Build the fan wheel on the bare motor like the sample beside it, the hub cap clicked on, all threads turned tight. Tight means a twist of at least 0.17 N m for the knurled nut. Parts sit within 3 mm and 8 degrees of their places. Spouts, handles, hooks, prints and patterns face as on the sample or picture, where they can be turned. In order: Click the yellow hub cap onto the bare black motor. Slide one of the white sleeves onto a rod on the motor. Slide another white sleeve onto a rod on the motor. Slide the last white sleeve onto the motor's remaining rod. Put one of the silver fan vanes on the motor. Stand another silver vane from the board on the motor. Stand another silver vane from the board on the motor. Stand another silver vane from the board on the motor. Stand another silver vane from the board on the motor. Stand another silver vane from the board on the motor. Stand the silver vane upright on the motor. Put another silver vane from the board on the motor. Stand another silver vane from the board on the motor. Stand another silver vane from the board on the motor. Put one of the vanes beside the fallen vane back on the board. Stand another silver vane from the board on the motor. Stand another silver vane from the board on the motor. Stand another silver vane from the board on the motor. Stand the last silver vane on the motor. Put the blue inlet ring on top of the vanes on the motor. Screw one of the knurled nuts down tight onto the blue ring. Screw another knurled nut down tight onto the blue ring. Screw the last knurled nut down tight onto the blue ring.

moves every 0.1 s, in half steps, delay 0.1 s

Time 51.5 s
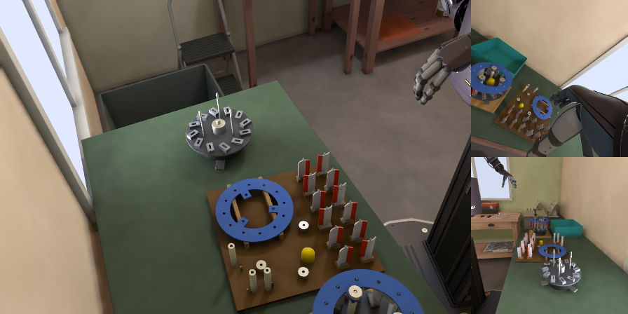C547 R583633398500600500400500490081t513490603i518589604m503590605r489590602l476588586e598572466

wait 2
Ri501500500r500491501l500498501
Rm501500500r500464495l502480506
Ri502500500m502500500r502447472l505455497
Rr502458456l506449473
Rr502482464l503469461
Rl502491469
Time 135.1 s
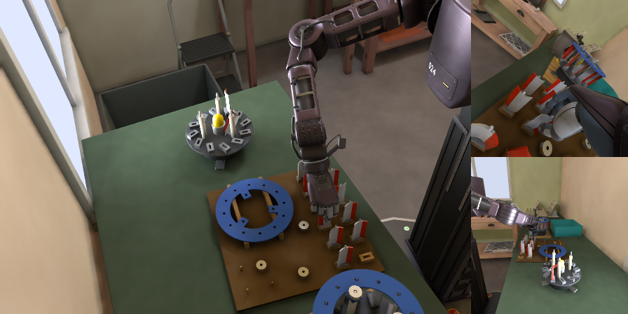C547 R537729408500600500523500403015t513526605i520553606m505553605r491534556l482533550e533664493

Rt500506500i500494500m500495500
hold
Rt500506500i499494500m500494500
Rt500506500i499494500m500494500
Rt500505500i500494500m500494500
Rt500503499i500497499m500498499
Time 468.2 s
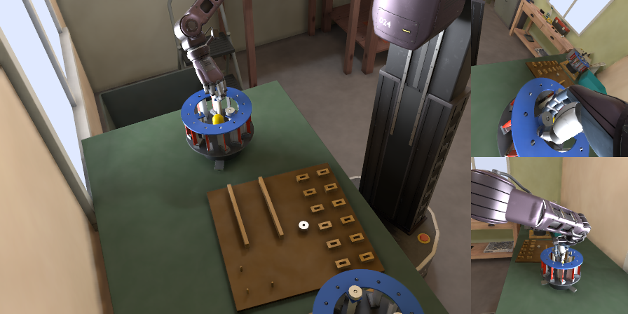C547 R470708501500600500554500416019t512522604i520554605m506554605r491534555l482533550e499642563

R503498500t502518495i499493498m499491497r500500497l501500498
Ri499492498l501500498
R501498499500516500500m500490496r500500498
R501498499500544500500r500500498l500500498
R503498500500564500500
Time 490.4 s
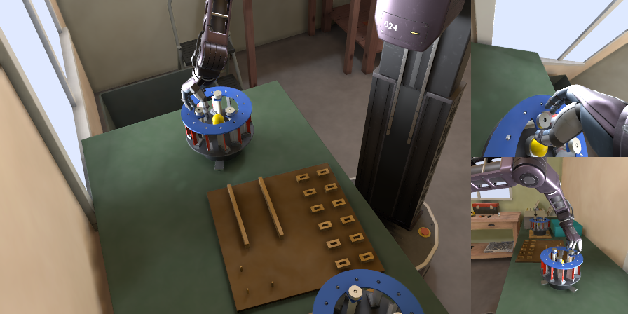C547 R458704483513599495411514543039t513514605i520565605m505565605r492534553l482532549e491626536

R502494496499382501500r500500502l500500501e515542591
R501496499500384500500
R503498497500388500500r500500502
R503500497499394499500r500500501
R503500497499400499500
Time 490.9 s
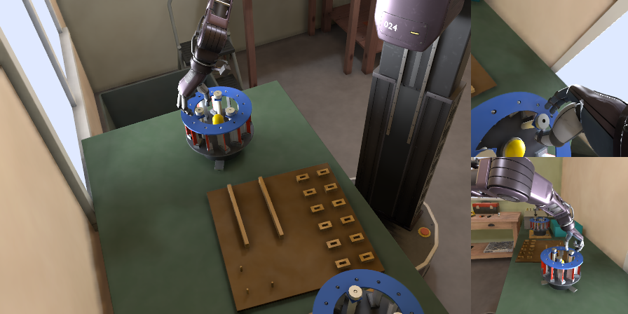C547 R458704483512599509418514444039t513514605i520565605m505565605r492534555l482532550e494633552

R503500497497404500500
R503500497499408501500
R503502497501406501500
R506504497500400500500
R509506497500392500500
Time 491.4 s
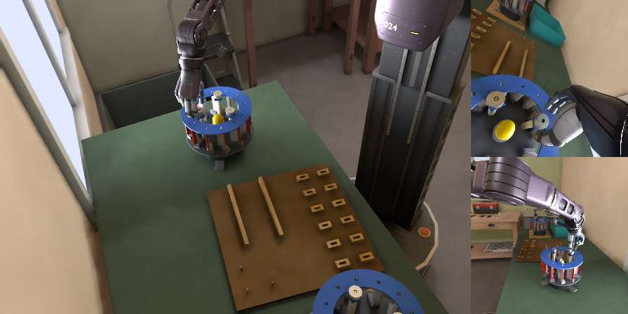C547 R457704483502599515488515402039t513514605i520565605m505565605r492534555l482532550e493635549

R507506499500384500500
R507506499500382500500
R506506500499382499500
R507506502500400500500e492506419
R507504502500426500500e494480428
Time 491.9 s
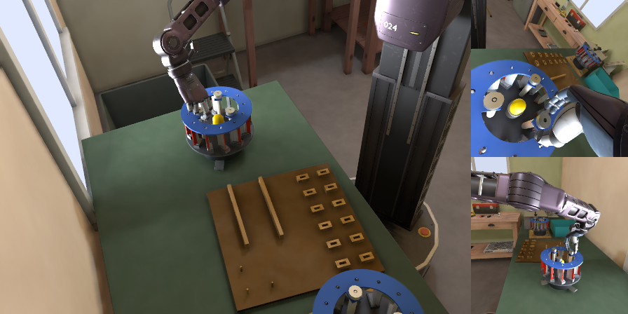C547 R458706483490599508577513438039t513514605i520565605m505565605r492534555l482532550e491640530

R503500503501446501500e496462429
R500498503501468501500e501468449
R499496501500486503500
hold
R503498503500500500500
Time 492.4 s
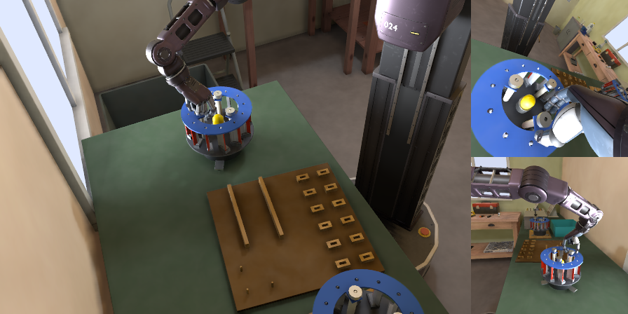C547 R458706483487599504593514467039t513514605i520565605m505565605r492534555l482532550e491634520

hold
hold
Rt500505500i500495500m500495500
hold
Rt500505500i500495500m500495500
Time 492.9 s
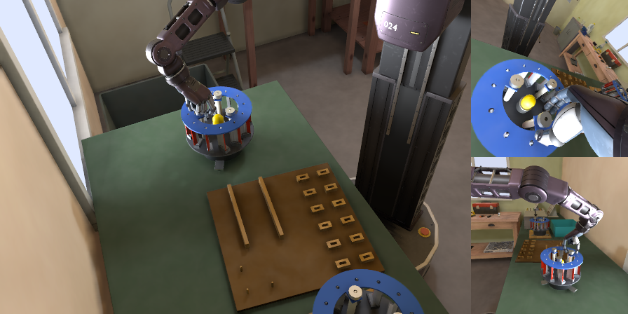C547 R458706483487599505593514467032t513517605i520561605m505561605r492534555l482532550e491634520

Rt500505500i500495500m500495500
Rt500504500i500495500m500495500
Rt500505500i500495500m500495500
Rt500505500i500495500m500495500
Rt500500499i500499500m500495500
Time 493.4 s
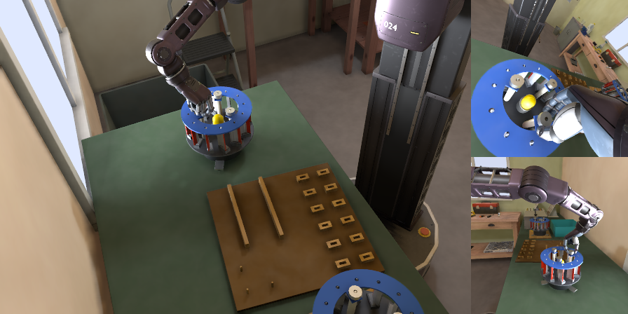C547 R458706483487599505593514467020t513522605i520555606m505554605r492534555l482532550e491634520

Rt500502500i500498500m500499500
Rt500509498i499496499m500498499r500500499
Rt501514497i499494498m500496498r500500497l501500498
hold
Ri499493498m500495498l501500498
Rr500500498l501500498
R504498499500512500500t502512497r500500498
R504500499500540500500e498502535
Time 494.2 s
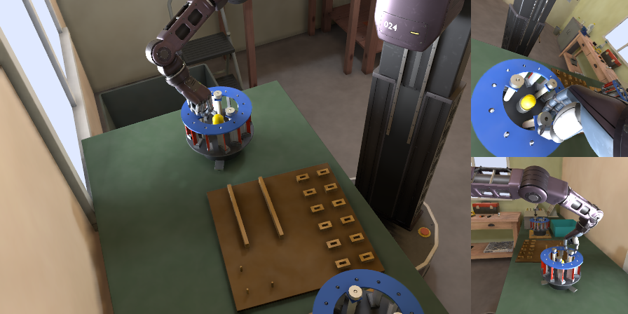C547 R458706483487599505593514466018t512523605i520554605m506553605r492534552l483532547e491634521

R503500500500570500500r500500498l500500498
R503498500500594500500t502514496r500500498
R500498500500610500500t503515496i499493498m499495498r500500498l500500498
R500500500500616500500t503517495m499494498r500501498l500501499
R501498499499614501500t504517495i499492498l500501499
